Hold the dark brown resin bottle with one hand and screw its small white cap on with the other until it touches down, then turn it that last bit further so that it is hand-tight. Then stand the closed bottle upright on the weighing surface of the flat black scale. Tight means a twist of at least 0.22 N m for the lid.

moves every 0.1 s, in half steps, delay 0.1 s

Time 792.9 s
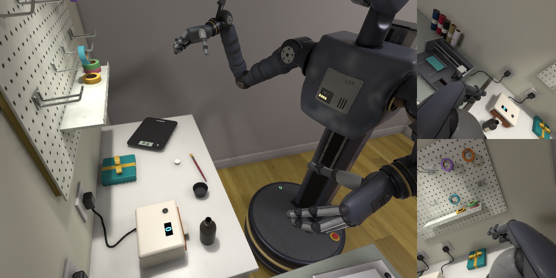C539 R487577477486549414401490510096t515488623i521606624m504606625r487607622l472604602e551630527 L550591321431544557549470582096t515512623i521394624m504394625r487393622l472396602e647626314

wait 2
Li501500500r500511501l500502501
Li502500500m501500500r500542494l502524507
Lm502500500r502564467l506554496
Li502500500r503553448l507562468
Lr502525453l504539454
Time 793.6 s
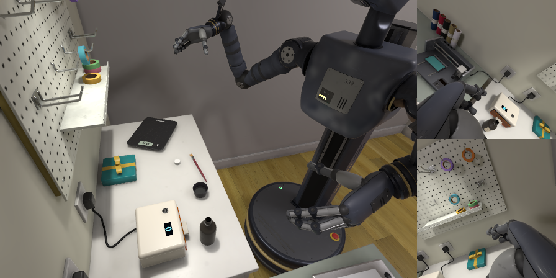C539 R487577477486549414401490510096t515488623i521606624m504606625r487607622l472604602e551630527 L550591321431544557549470582096t515512623i523395624m505394625r488448604l476435606e647626314

Ll501512464
Lr500500492l501500485
Lr500500497l501500497
Ll501500498
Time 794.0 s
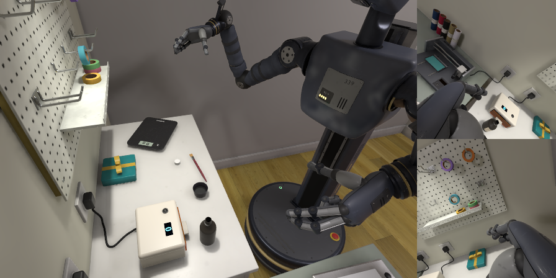C539 R487577477486549414401490510096t515488623i521606624m504606625r487607622l472604602e551630527 L550591321431544557549470582096t515512623i524395624m506394625r490460568l478461564e647626314

Ri501500500r500489501l500498501
Ri502500500m501500500r500458494l502476507 Ll500500498
Rm502500500r502436467l506446496 Ll500500498
Rm502500500r503448447l507438468
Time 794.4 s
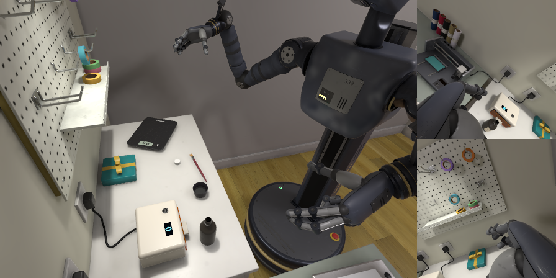C539 R487577477486549414401490510096t515488623i522605624m504606625r487579621l473591608e551630527 L550591321431544557549470582096t515512623i524395624m506394625r490460566l479461561e647626314

Ri501500500r502476454l504461454
Rr501496475l502487462
Rl500501484
Rt500501500i500499500m500499500r500500496l501500495 Lt500499500i500501500m500501500
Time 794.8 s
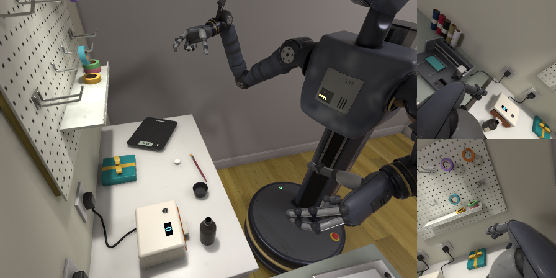C539 R487577477486549414401490510096t515488623i524605624m506606625r490540568l478539562e551630527 L550591321431544557549470582096t515512623i524395624m506394625r490460566l478461560e647626314

R497508492502494502500t500509501i500488501m500491500l501500497 L500504502t500491501i500512501m500509500
R494520481507484509500t500511501i500485501m500488500 L497510504498498500500t500489501i500508501m500512500
R492528471510476513500t500515501i500487500m500488500l500500499 L496514503498498502500t500492501i500506500m500512500
R488534466512472516500t500512500i500489500m500488500 L493518505498496502500t500495500i500504500m500505500
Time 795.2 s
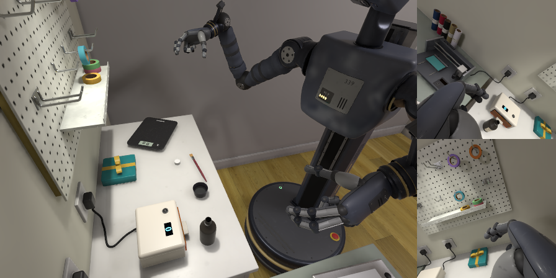C539 R487580474491552415401485501083t515497624i524593625m506597625r490540566l479539560e551631526 L550592322430544557548471582085t515503624i524404625m506403625r490460566l478461560e647626315

R487536462512470516500t500513500i500488500m500488500 L493522505498496502500t500495501
R489538462512470516500t500514500i500488500m500488500 L491526507496496501500t500483501i499509501m500506500r500500498l501500497
R489536462512470516500t500506500i500495500m500488500 L491530509496494501500t500494501i500503501m500503500r500500499l501500499
R489536462512470516500t500504500i500496500m500495500 L491534511496494501500t500489500i500505501m500507500r500499498l500500498
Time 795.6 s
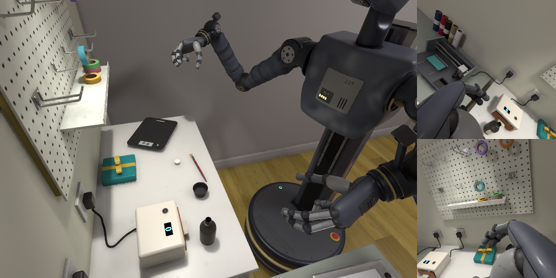C539 R484590465505560420407474474050t515514624i524578625m506581625r490540566l479539560e550632523 L548598323428545553546474585065t515491625i523411626m506410625r490460565l479461558e649630318

R489536462512470518500t500503500m500496500 L489536511496494503500t500508499i500497499m501497500r500500501l500500501
R489538462514470518500 L487538510496494503500i500497499
R489538460514468516500t500503500i500498500m500497500 L487542510494492503500
R489536460512468516500t501511498i500493499m500493498r500500498l500500498 L486544512494492503500
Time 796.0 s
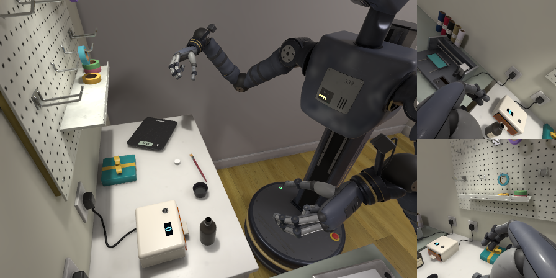C539 R482597458514568428418467454045t515516624i524577625m506577625r490540566l479539560e547632522 L545605325425545548543477588073t515496625i523409625m507408625r490460566l479461559e650634322

R491536462512470516500t500504500i500498500m500498500r501500500l500500499 L486544512494492503500
R491536462512470516500t500499500i500502500m500501500r500500501l501500500 L486544514494492503500
R491536460512470518500 L486544512494492503500
R489536460512470518500 L486546512496492501500
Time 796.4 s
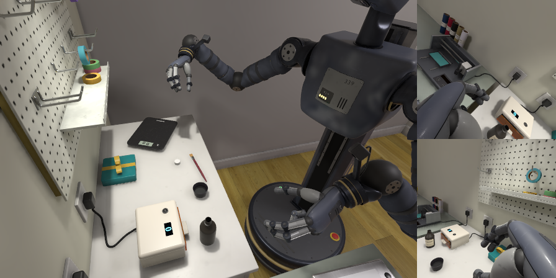C539 R480607449522577440438463430041t515519624i524576625m506575625r490540566l479539559e540629518 L542616328421545540537484591076t515498624i524408625m507408625r490460566l479461559e652642330

R489538460514470516500 L484546512496492501500
R491538460514470516500 L484544512494492503500
R491536460512470518500 L484544512494492503500
R491536460512470518500 L484544512494492503500
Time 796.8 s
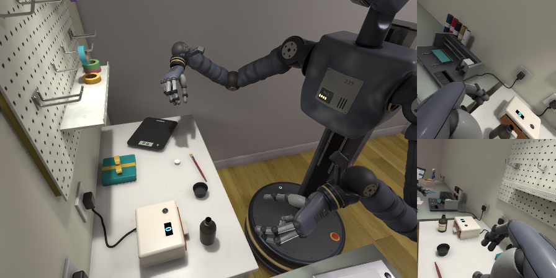C539 R478615440524585454461465415043t515518624i524577625m506576625r490540566l479539559e533626513 L538626330418546534532488594076t515498624i524408625m507408625r490460566l479461559e653648338

R491536460512470516500 L482544512494492503500
R493538461512470516500 L480542512494492503500
R493540463512470516500 L480542512496492503500e498516534
R493540465512470518500 L481538510496494503500e496514532
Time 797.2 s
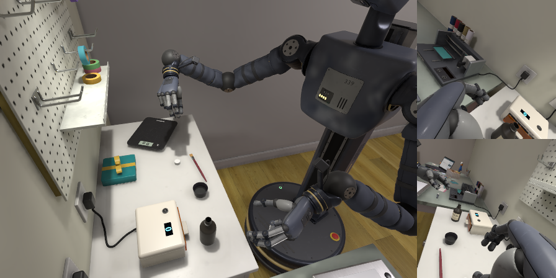C539 R476624433522592468486470406043t515518624i524577625m506576625r490540566l479539559e527624505 L534635332415545527527493596076t515498624i524408625m507408625r490460566l479461559e652652347

R493540465514470518500 L483536508494494501500e493516535
R495542465514470516500 L483534510496494501500e491514535
R494544467512470516500 L481532508496494501500e490512533
R496544471512470518500 L481530506496494503500e490512531
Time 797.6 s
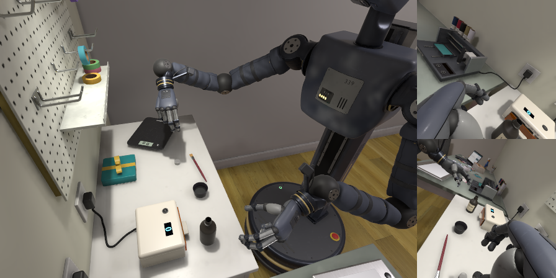C539 R475632426518596480508478403043t515518624i524577625m506576625r490540566l479539559e523622498 L530642334413545522523497597076t515498624i524408625m507408625r490460566l479461559e651655352

R497546473512470518500 L483526506496494503500e488510527
R497548475512470516500 L483522506
R497550477512470516500 L483518504498496500500
R498556484514470516500 L484518502
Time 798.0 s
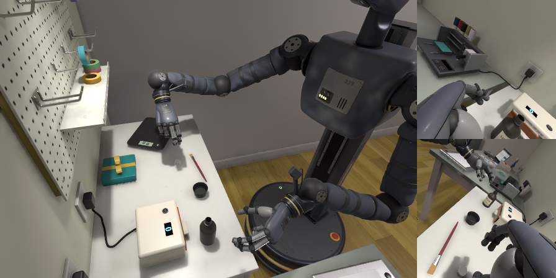C539 R474643421509599492533489406043t515518624i524577625m506576625r490540566l479539559e520621490 L526648335412544518520500598076t515498624i524408625m507408625r490460566l479461559e649657358

R499558490510476513500 L487516504
R501556494507484511500 L490514503
R502548498503490506500 L490510503
R500538500 L492508501e497496494
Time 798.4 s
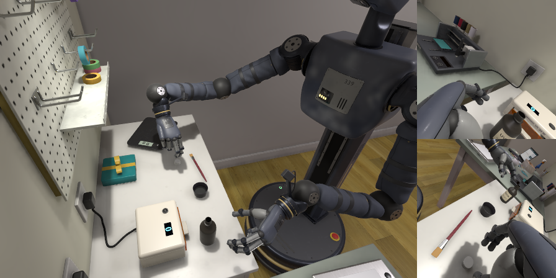C539 R473655419500600500548500412043t515518624i524577625m506576625r490540566l479539559e519622485 L523651335412544517519500598076t515498624i524408625m507408625r490460566l479461559e646657361

R500524500500500500500 L494506501e500496488
Le501498492
hold
R500500500
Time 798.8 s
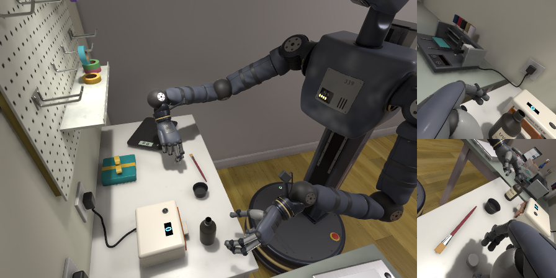C539 R473659419500600500549500413043t515518624i524577625m506576625r490540566l479539559e520623484 L522652335412544517519500598076t515498624i524408625m507408625r490460566l479461559e646657359

Li500501500m500501500
R502508498i500499500 L492502503t500497500i500502500m500502500e495498495
R504518497t500501500 L475508505t500487501i500507501m499506500r500499498l500500498e482494485
R504528499t500503500m500499500 L460514509t500495500i500504500r500499500l501500500e468494486
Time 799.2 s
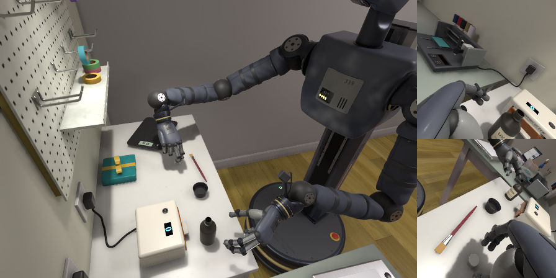C539 R473661419500600500549500413043t515518624i524576625m506576625r490540566l479539559e520623484 L521653336412544517519500598073t515497624i523409625m507409625r490460566l479461559e645657359

R502530498t501513498i500494499m500494499r500500498l500500498 L452518510t500495500i500503500m500503500e460492483
R502528498t500504500i500495500m500495500r500500499l499500500 L452520512t501490499i500506499m500506499r500500498l500500499e460488479
R502524500t500503500i500495500m500495500r500500501l500500501 L457518508t500499500i500501500m500502500r500500501l500500501e465486477
R500518500t499506501i500490501m500490501r500500501l500500501 L467514506t500492499i500505500m500507499r500500499l500500499e472488480
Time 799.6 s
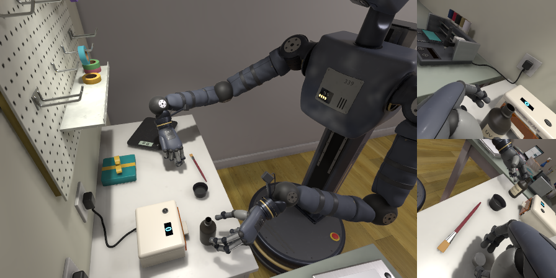C539 R474668419500600500549500413031t516525624i524571625m506571625r490540565l478539559e522626484 L510657338412544517519500598054t516485625i523417625m506416625r490460564l479461558e635654354

R500512500t500502500i500499500m500499500 L477510503t499499500i500504500m500503500r500500502l500500501e482490485
R500506500t501513497i499494499m500494498r500500497l500500498 L488506502t500497500m500505500e491494493
Rt500503500i500496500m500496500r500500499l501500500 Lt500497500i500505500m500504501e496498497
Rt500501501i500496501m500496501 Lt500496500i500505500m500504501
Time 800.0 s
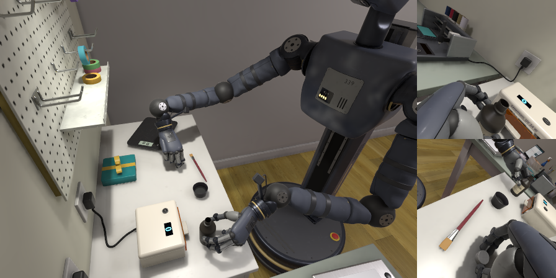C539 R474669419500600500549500413018t516532623i523566625m506564624r490540565l479539559e522626483 L506659339412544517519500598048t515483624i523421625m506421625r490460566l478461559e632652352

R500502500t500497501i501500500m500501501r500500502 L500500500i500505500m500505500
Rt501511497i499496498m500498498r500500499l500500499 Lt500501500i501500500m500505500
Rt502522491i499492496m500492495r500500497l500500497 Lt500497500i500501500m500502500
Rt503526490i498489496m500489495 Lt501485497i499507499m500506498r500500498l501500499
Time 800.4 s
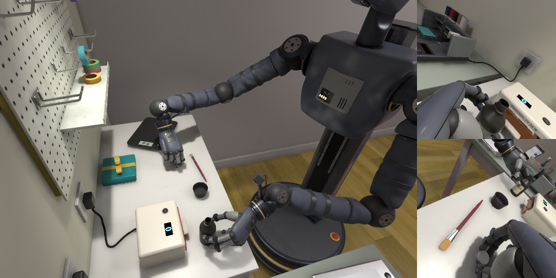C539 R474669419500600500549500413016t515533623i524565625m506563624r490540564l479539558e522626483 L506659339412544517519500598045t515483625i524423625m506425626r490460566l478461559e632652352

Ri498487496r500500497l501500497 Lt502473494i499513498m500510497r500500497l501500497
Rt503523491i498485496m500488496r500500497l501501498 Lt502469491i499515497m500514495
Rm499488495l501501498 Lt502471492r500500497
Rt503524490r500500497l500500498 Lt503470491i498516496m499516495r500500497l501500498
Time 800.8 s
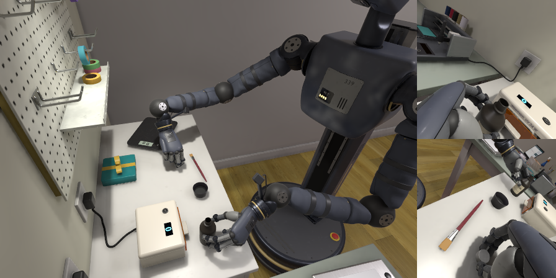C539 R474669419500600500549500413014t516534623i524565625m506562624r490540561l479540555e522626483 L507659339412544517519500598041t515480624i524425625m507424625r490460563l479461557e633652352

Rl500500498 Ll501500498
Rt503522491i498487496m500491496r500501497l500500498 Lr500500497l500500498
R505494495 L500496500i499516497l500500498
R511484481500496500500t502521492l500501498 L500490500
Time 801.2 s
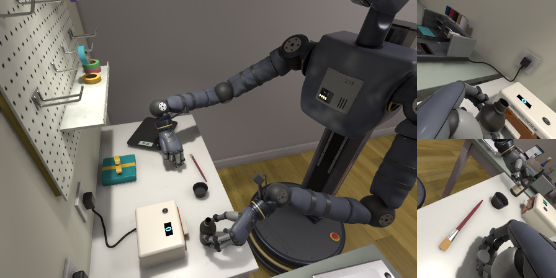C539 R474669419500600500549500413014t516534623i524565625m505562624r490540558l479540553e522626483 L507659339412544517519500598040t515480624i523425625m506425625r490460560l479461554e633652352

R519466466500492500500t502520493i498487496m500492497r499501499 L500482500r500499497l500499498
R524452455500486500500t502519493i498488496 L502476502500502502500
R532444444500482500500r500501499l500501499 L503474508
R535436434500480500500t502518493m500493497r500501499 L504476517500504500500r500499499l500499499
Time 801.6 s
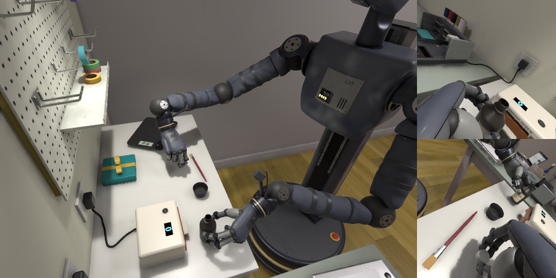C539 R479660409500600500557500418014t516534623i524565625m505562624r490542557l478541551e520624478 L507654340412544517519500598040t515480624i524425625m506425625r490459557l479460552e632652351

R537432430500478500500i498489496 L504484529500506500500e503498494
R537430430500478500500t502517494r500501499 L507492537500506500500
R539432431500478500500 L509496540500506500500r499499499l500499499
R539434431500476500500t502519493i498488497 L509498541500506500500
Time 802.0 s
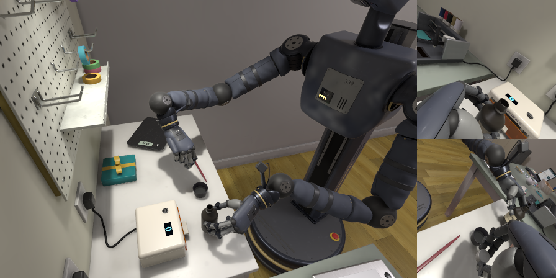C539 R487645394500600500570500428014t516534623i524565625m505562624r490543556l478542551e517618465 L508652347413544521524500597040t515480624i524425625m506425625r490458557l478459551e633652352

R540440425500476500500 L507502535500506500500
R543448419500478500500t503520492i497487496m500492497e493450432 L506506531500506500500
R545460417500478500500e497448433 L505512523
R545474417500478500500e501444434 L504518515500504500500
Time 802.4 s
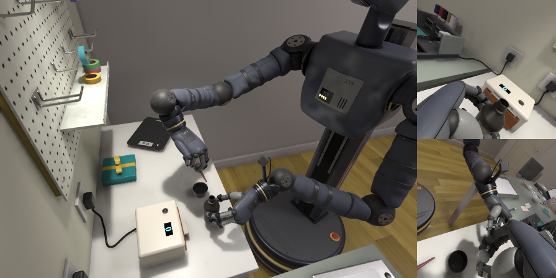C539 R495634379500600500580500440014t516534623i524565625m505562624r490543556l478542551e516611453 L509653353414544524527500596040t515480624i524425625m506425625r490458556l478458551e634653354

R545488421500480498500t502519493i498488496m501493497e506446438 L501520508
R540496429498484500500e508452442 L502520502
R532502440498486500500e517464448 L500516500
R527506451498490500500e518474452 L500512500
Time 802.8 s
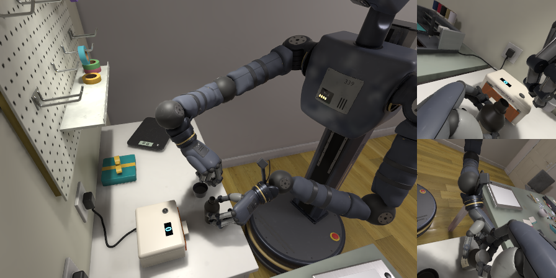C539 R505632361500600500588500453015t516534623i523565625m506562625r490543556l478542551e518597436 L510657355414544526529500596040t515480624i524425625m506425625r490458556l478458551e636654355

R519510464500492500500e521486462 L500508500
R511514479 L500506500
R505510491 L500502500
hold
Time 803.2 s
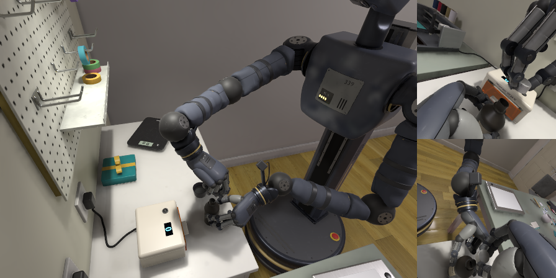C539 R508635356500600501590500456015t516534623i523565625m506562625r490543556l478542551e521596430 L510659355414544526529500596040t515480624i524425625m506425625r490458556l478458551e636655356

R500502502
hold
hold
R500506500
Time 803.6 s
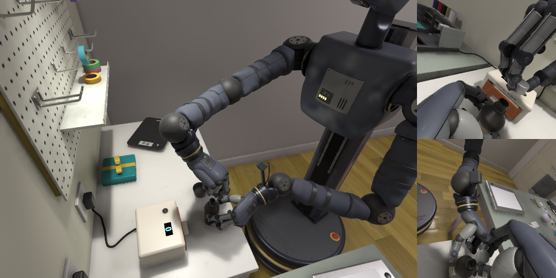C539 R508635356500600500590500456015t516534623i523565625m506562625r490543556l478542551e522596430 L510659355414544526529500596040t515480624i524425625m506425625r490458556l478458551e636655356

R496518499
R494526497
R496528497
R498524498
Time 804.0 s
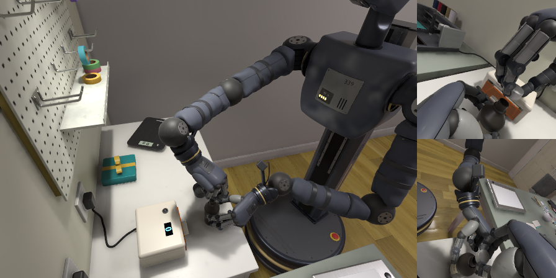C539 R507639355500600500590500456015t516534623i523565625m506562625r490543556l478542551e522597429 L510659355414544526529500596040t515480624i524425625m506425625r490458556l478458551e636655356

R498520500
R500516500
R500512500
R500508500
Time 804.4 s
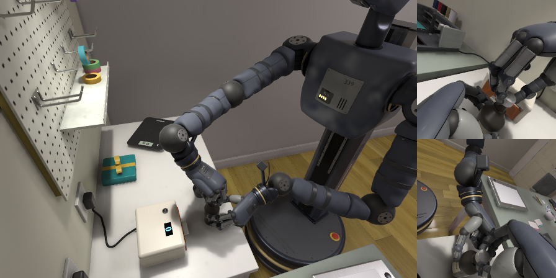C539 R507644355500600500590500456015t516534623i523565625m506562625r490543556l478542551e523598429 L510659355414544526529500596040t515480624i524425625m506425625r490458556l478458551e636655356

R500508500
R500510500
R500510500
R500506500
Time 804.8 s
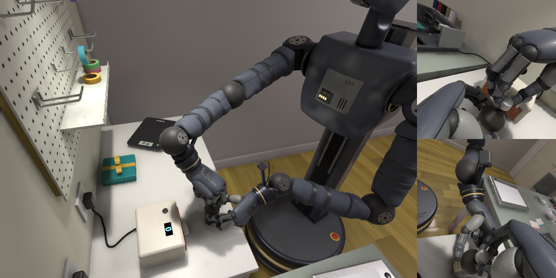C539 R507645355500600500590500456015t516533623i523565625m506562624r490543556l478542551e524599428 L510659355414544526529500596040t515480624i524425625m506425625r490458556l478458551e636655356

hold
hold
R500504502500526500500
R500504502500556502500t501521492m499493498
R497504504500584502500
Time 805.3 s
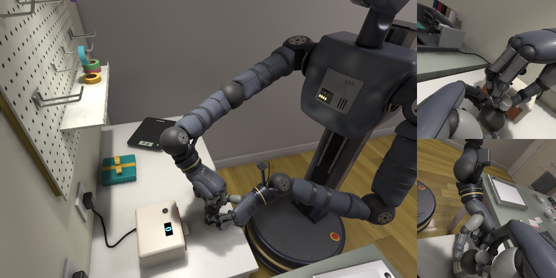C539 R507645355500600500587500450015t516533623i523565625m507562624r490543556l478542551e523601431 L510659355414544526529500596040t516480624i524425625m506425625r490458556l478458551e636655356

R497506504500600500500 Lt501470491m500515496r500499500
R500506502500604500500
R502504502500604500500
R500504502498602500500t502520492m500495498
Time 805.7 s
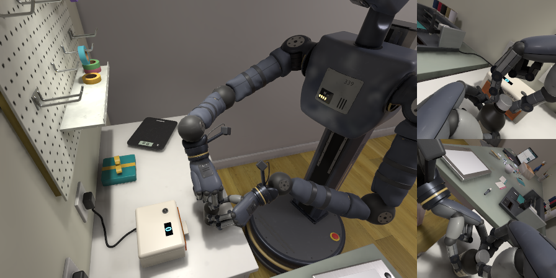C539 R507646356500600501527501404014t515534623i523565625m505562625r490543556l478542551e518615453 L510659355414544526529500596040t516480624i524424625m507424626r490457556l478458551e636655356

R500504502498600500500e515534520
R500504502500602500500
R502506500502608500500
R500504500502612500500
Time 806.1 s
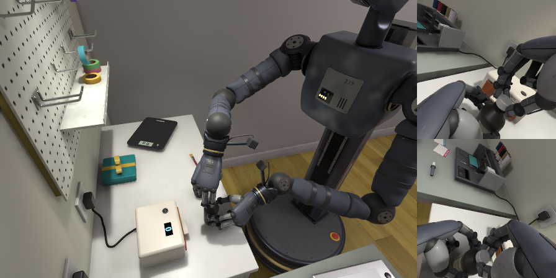C539 R508646356500600500454500411014t515534623i523565625m505562624r490543556l478542551e522622453 L509659355414544526529500596040t516480624i524424625m507424626r490457556l478458551e636654356

R500504500500612502500
R500504500500600502500
R500504500502582500500
R500504500502554500500t501510497i499494498m500497499
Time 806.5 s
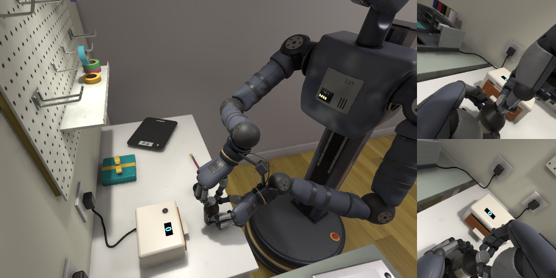C539 R508646356500600499408500461014t515533623i523564625m505562624r490543556l478542551e529624443 L509659355414544526529500596040t516480624i524424626m507424626r490457556l478458551e636654356

Rt501500500i500501500m500501500
R498504502502506500500t500498500i500502500m500502500
Rt500498500i500503500m500503500
Rt500497500i500504500m500504500
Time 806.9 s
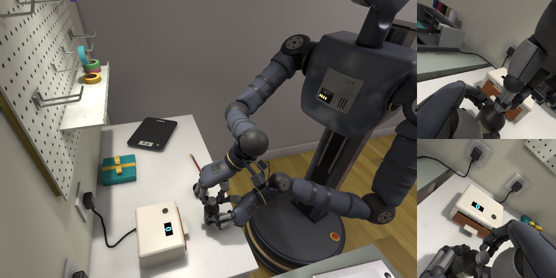C539 R508646356500600500401500484018t515531624i523565625m505563624r490543556l478542551e532624437 L510659355414544526529500596040t515480624i524424625m507424626r490457556l478458551e636654356

Rt500495500i500504500m500505500r500499502l500499502
Rt500494500i500502500r500499503l500499503
Rt500495501m501503501r500500505l501498506
R500498500500484500500t500498501r500500505l500500504e488496515
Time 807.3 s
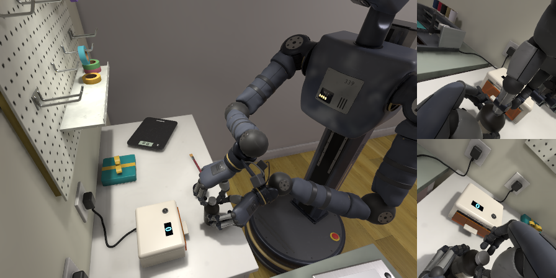C539 R508646356500600500401500484029t515525624i523570625m505568624r490542558l478541553e532624437 L510659355414544526529500596040t515480624i524425625m507424626r490457556l478458551e636654356

R500498500500460500500r500499503l500500502
R498498502500432500500m500501500r500500502l500500502
R498500502500408498500r500500502
R498498500500396498500r500500502e459486569
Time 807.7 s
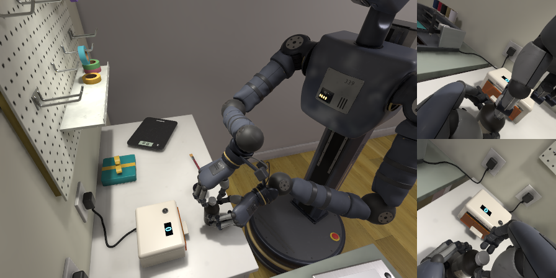C539 R508646356500600501410500457030t515524625i523569625m506569625r490541562l478540556e528623443 L510659355414544526529500596040t515480624i524425625m507424626r490457556l478458551e636654356

R498498500498392500500r500500502l500500502
R498498500498392500500
R498496500498394498500r500499502
R498496498498396498500
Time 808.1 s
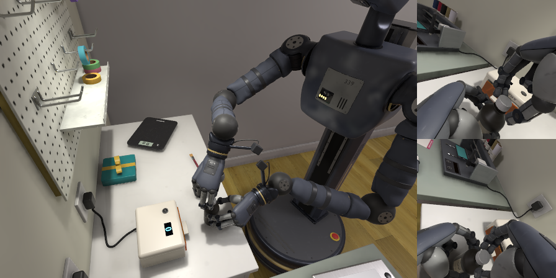C539 R507646356499600501477501403031t515524625i523569625m506570625r490542564l478540559e519618455 L510659355414544526529500596040t515480624i524425625m507424626r490457556l478458551e636655356

R498498498498398498500l501499501e485458474
R500498498498398498500
R498498498500396500500
R501498496498400500500
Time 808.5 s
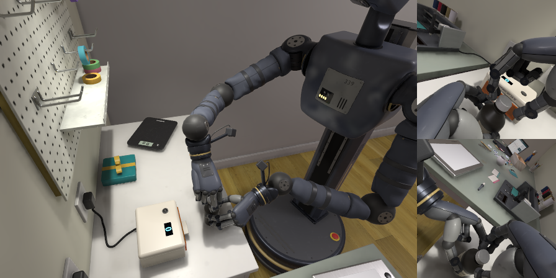C539 R507646356500600501551501414031t515524625i523569625m506570625r490540566l479539560e518609445 L510659355414544526529500596040t515480624i524425625m507424626r490457556l478458551e636655356

R500498498498416500500
R502498500500442500500
R500498500500472500500
R500500502500492500500
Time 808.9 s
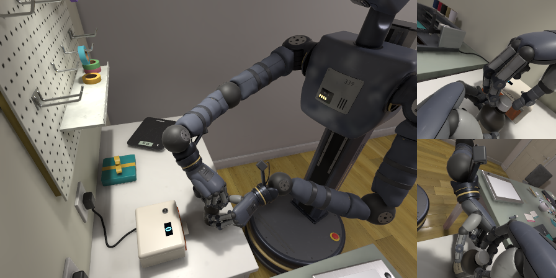C539 R507645355500600500587500450031t515524625i523569625m506570625r490540566l479539560e522601432 L510659355414544526529500596040t515480624i524425625m507424626r490457556l478458551e636655356

R498502502
Rt500506500i501497501m500495500
Lt503471491i498517496
Rt500506500i500496500m500495500
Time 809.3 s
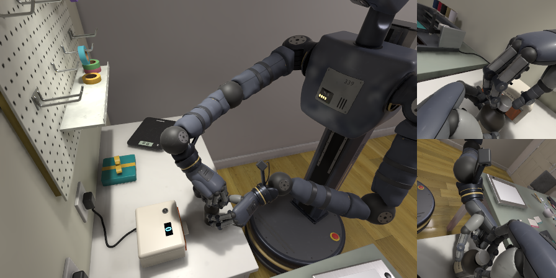C539 R507646355500600500588500453027t515526625i524568626m506568625r490540566l479539560e523600431 L510659355414544526529500596040t515480624i524425625m507424626r490457556l478458551e636655356

Rt500504500i500494500m500495500
Rt501506498i499495499m500497499l500500499
Rt502516494i499491497m500493497r500500498l500500498
R500500500500510500500t503525490i498487495m500490495r500500497l501500497
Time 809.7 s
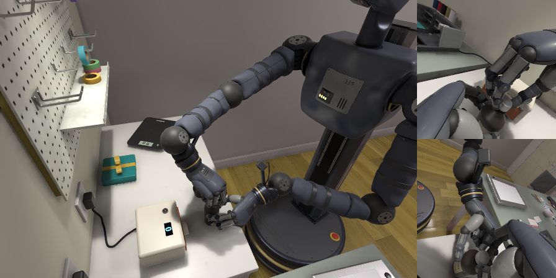C539 R507646355500600500588500453018t515531624i524565626m506563625r490540566l479539559e523600431 L510659355414544526529500596040t515480624i524425625m507425626r490457556l478458551e636655356

R500500500500538500500
R500500502500566500500t503525490i498485495m499489495r500500497l501501497e471544579
R497500504500588500500t503519493i498488496m499492497r500500497
R499500504500598500500t503520493l500500498
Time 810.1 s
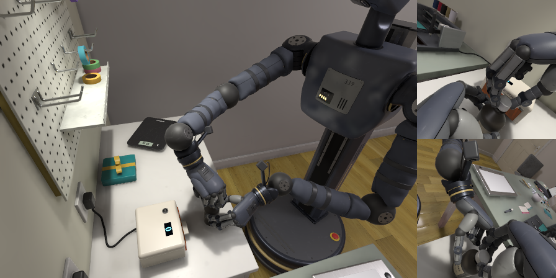C539 R507646355500600500573500432014t515534623i524564625m506562624r491540563l479539557e519605440 L510659355414544526529500596040t515480624i524425625m507425626r490457556l478458551e636655356

R504500503500602500500t503521492i497487496m500492497r499500497l500500498e503558567
R506500499500604500500l500500498e532578534
R502500498500608500500t503520492r500501497l500501498e541572509
R500500500500610500500t504525490i498485495m500490496l500501498
